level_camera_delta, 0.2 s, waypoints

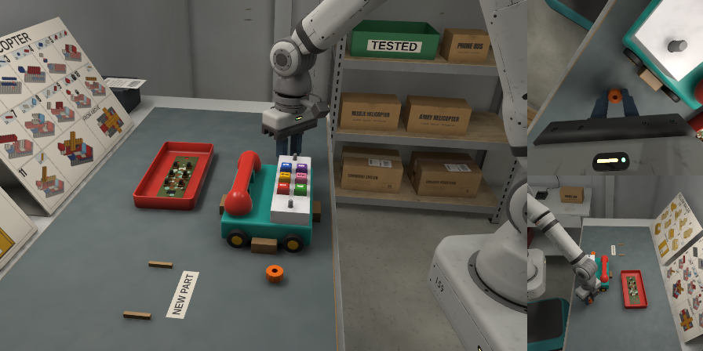R 61 436 829, 1 100 -1, -77 0 -64, 24. Camera 464, 1 49 87, 100 -2 0

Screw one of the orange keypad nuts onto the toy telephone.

R500489500500500500494
